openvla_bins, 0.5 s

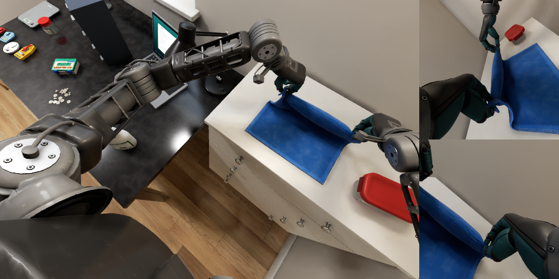R 453 -13 539, 8 29 95, 54 -82 20, 0, tips 17 41 123, 21 58 126, 5 55 124, -13 52 122. L 253 -170 599, 10 19 98, -98 -16 13, 1, tips 15 -42 122, 21 -59 125, 4 -57 124, -13 -53 121. Base. Head 47 69. Camera 807, 0 -36 -93

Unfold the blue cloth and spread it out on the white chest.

100 167 135 120 107 93 0 128 128 128 128 128 128 128 128 128 128 128 128 101 168 135 110 112 102 0 128 128 128 128 128 128 128 128 128 128 128 128 128 128 128 128 128
